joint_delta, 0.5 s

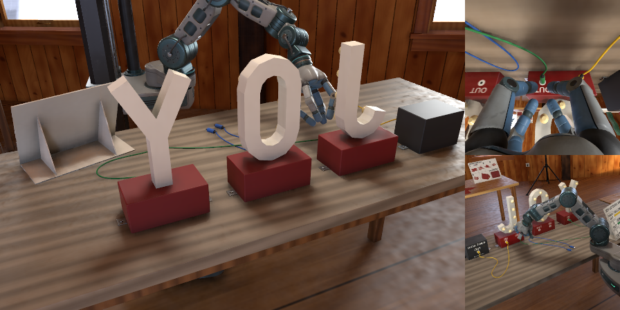R joints 69 -39 33 93 32 20 -17, 500 -565 100, 14 -65 -75, 80 -37 47, 32, tips 0 -25 157, 25 0 157, 0 25 157, -25 0 158. Torso joints 536. Base. Camera 58 -1667 599, 14 87 -47, 98 -17 -3

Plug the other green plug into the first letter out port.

R503513579495489402518486t500504498i494500498m500493498r507500498 B500500500
